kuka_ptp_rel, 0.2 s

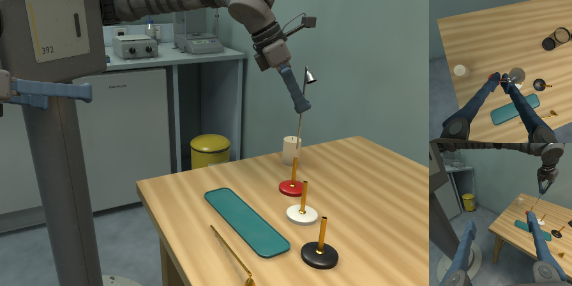R joints 8 38 24 123 -105 117 -98, 382 -242 1088, 13 94 -33, 96 -3 28, 124. L joints 99 15 -101 68 -137 97 -125, 733 118 1029, 43 23 -87, 47 -88 0, 3. Camera 968 -692 1287, -46 80 -39, 87 50 0

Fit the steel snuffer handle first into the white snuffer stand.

L: PTP_REL {A1 -0.95, A2 -4.11, A3 2.00, A4 -6.67, A5 2.15, A6 -4.32, A7 -7.43}
L: GRIP(0.4)
